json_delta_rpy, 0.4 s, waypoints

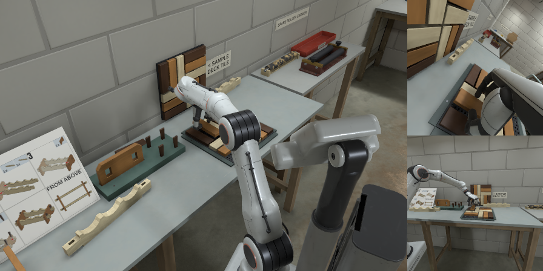R 540 -511 898, 4 -1 -100, -26 -97 0, 22, tips 23 34 156, 24 91 157, 9 64 89, -14 61 80, -31 59 72. Base. Camera -48 575 1787, 38 -69 -61, -88 -48 -1

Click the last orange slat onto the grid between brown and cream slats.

{"arm": {"position": {"x": -0.7, "y": 0.0, "z": -20.0}, "rotation": {"roll": 0.1, "pitch": 0.1, "yaw": -0.5}, "grip": 0.05, "thumb": {"thumb_x": 1.0, "thumb_y": 14.4, "thumb_z": -4.6}, "index": {"index_x": 2.5, "index_y": -13.1, "index_z": -6.1}, "middle": {"middle_x": 0.0, "middle_y": 0.0, "middle_z": -0.1}, "ring": {"ring_x": -0.2, "ring_y": 0.3, "ring_z": -0.3}, "little": {"little_x": 0.6, "little_y": 0.0, "little_z": -0.1}}, "base": {"forward": 0.1, "left": -0.2, "turn_left": 0.0}}
